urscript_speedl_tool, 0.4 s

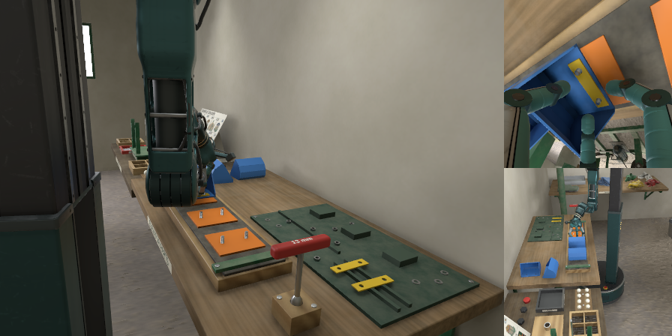R -158 308 934, -15 95 27, -57 15 -81, 52, tips 0 -34 153, 30 17 153, -30 17 153. Base. Camera 1242, 1 26 97, 100 -4 0

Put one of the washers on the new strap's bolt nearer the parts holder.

speedl(in_tool([0.067, 0.039, -0.138, 0.00, 0.00, 0.00]), a=5)
rq_move(168)
set_thumb([0.000, 0.000, 0.000])
set_index([0.000, 0.000, 0.000])
set_middle([0.000, 0.000, 0.000])
set_base([0.000, 0.000, 0.000])
